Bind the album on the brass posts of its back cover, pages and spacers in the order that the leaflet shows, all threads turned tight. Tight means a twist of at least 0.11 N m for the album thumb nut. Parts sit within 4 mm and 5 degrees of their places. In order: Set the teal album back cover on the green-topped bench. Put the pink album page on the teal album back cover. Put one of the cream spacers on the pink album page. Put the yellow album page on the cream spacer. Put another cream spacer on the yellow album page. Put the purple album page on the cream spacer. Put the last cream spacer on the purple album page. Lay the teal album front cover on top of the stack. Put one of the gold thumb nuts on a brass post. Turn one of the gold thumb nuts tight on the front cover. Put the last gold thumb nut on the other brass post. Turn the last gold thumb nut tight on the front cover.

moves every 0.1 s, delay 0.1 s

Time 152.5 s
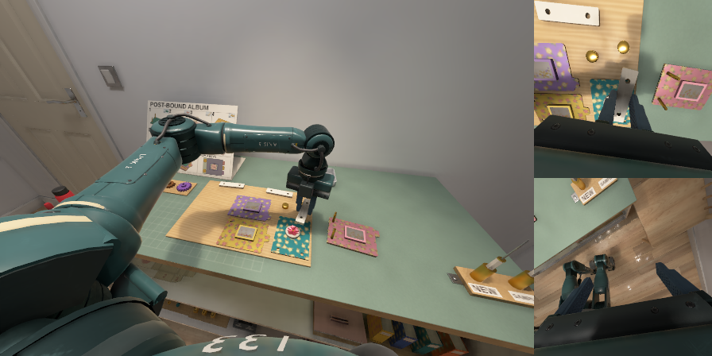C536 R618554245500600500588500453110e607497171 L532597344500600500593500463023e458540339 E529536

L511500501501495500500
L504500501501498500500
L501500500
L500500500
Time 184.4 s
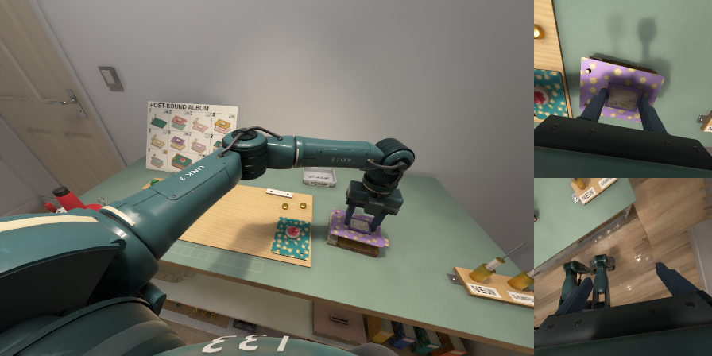C536 R618554245499600500588500453110e607497171 L566601334500600500594500467055e492544330 E529536

L500511500
L500509500
L500506500
hold
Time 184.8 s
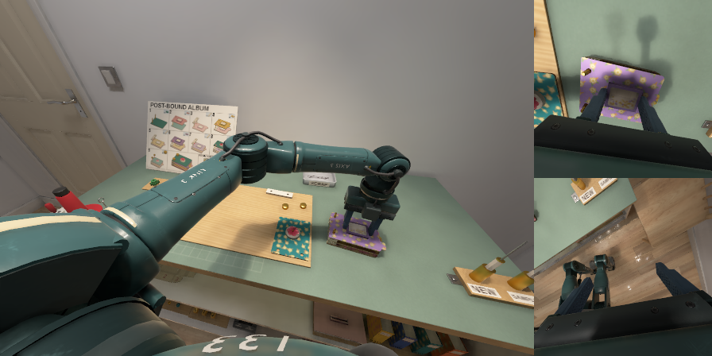C536 R618554245499600500588500453110e607497171 L566605334500600500594500467055e492546330 E529536

hold
hold
L500501500500500500513
hold
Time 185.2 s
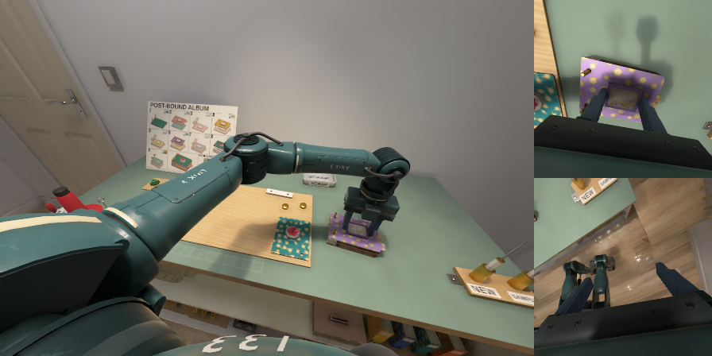C536 R618554245500600500588500453110e607497171 L566606334500600500594500467057e492546330 E529536

hold
hold
L500495500
L500488500
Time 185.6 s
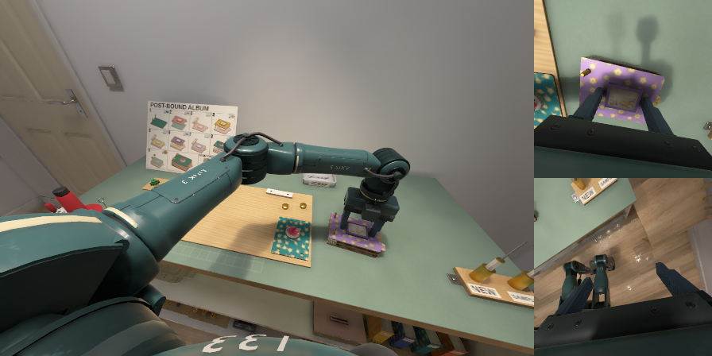C536 R618554245499600500588500453110e607497171 L566605334500600500594500467068e492546330 E529536

L497479503500502499500
L490473509500506500500
L479478519500514500500
L468491528500525500500
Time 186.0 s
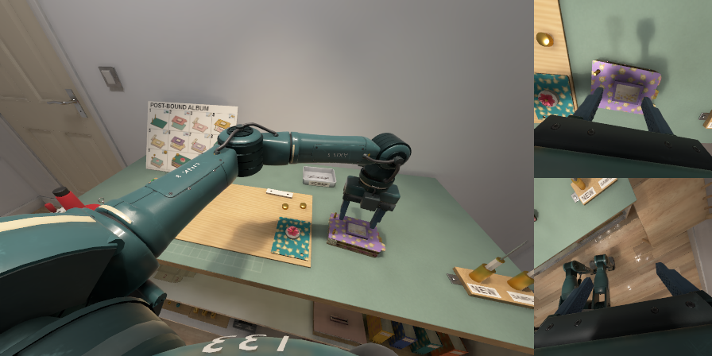C536 R618554245499600500588500453110e607497171 L562596337500600500590500457068e487541332 E529536

L461501535499532500500
L458505537499535500500
L458506537500536500500
L458505537500536500500
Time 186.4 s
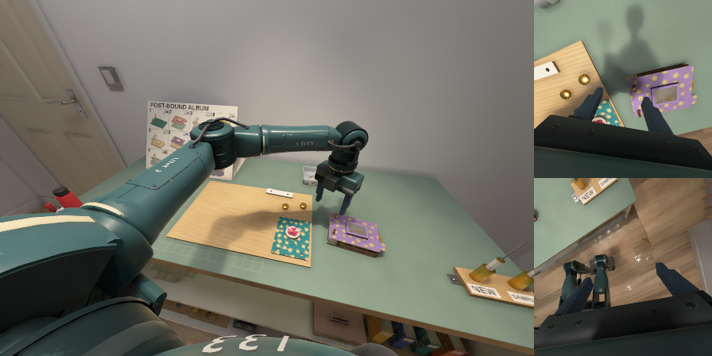C536 R618554245499600500588500453110e607497170 L545597352501600500560500420068e471542337 E529536

L458505538500536500500
L458505537500535500500
L459506537500535500500
L460505536500534500500
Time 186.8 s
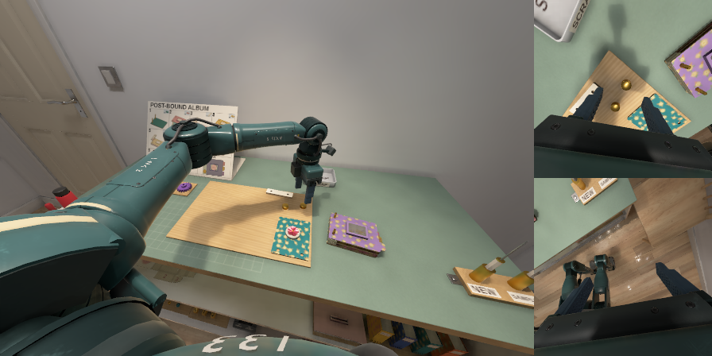C536 R618554245499600500588500453110e607497170 L527599368501600500513500401068e458543339 E529536

L464504532500531500500
L471503525500525500500
L481502517500517501500
L490502510500510501500
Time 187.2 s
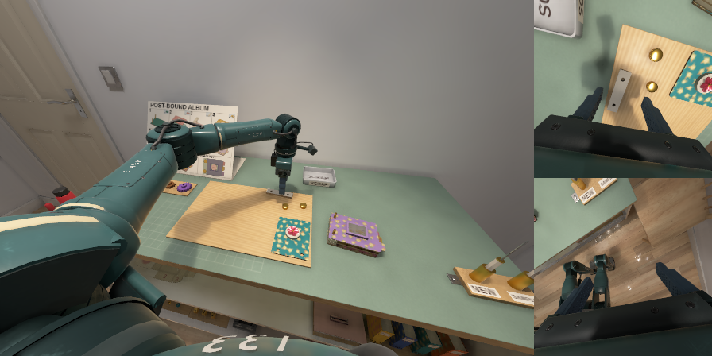C536 R618554245499600500588500453110e607497170 L515601378500600499477499403068e451544339 E529536

L496501504
L498500501
hold
L500500500
